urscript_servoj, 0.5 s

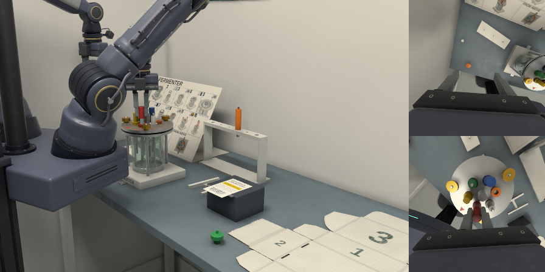R joints 21 35 54 121 -52 64 30, 352 -107 990, -1 -1 -100, 59 -81 0, 18. L joints -18 23 -9 95 -18 66 10, 463 185 1072, 0 0 -100, -13 -99 0, 82. Torso joints 567. Base. Camera -710 -932 1290, 84 47 -27, 49 -87 0
servoj([0.3589, 0.6042, 0.9509, 2.1104, -0.9054, 1.1096, 0.5301]) # right
rq_move(214) # right
servoj([-0.3066, 0.4066, -0.1534, 1.6661, -0.3156, 1.1471, 0.1719]) # left
rq_move(65) # left
set_torso([0.567])
set_base([0.000, 0.000, 0.0000])

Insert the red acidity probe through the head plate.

servoj([0.3444, 0.6379, 0.9098, 2.1258, -0.9527, 1.0736, 0.5591]) # right
rq_move(179) # right
set_base([0.000, 0.000, 0.0003])
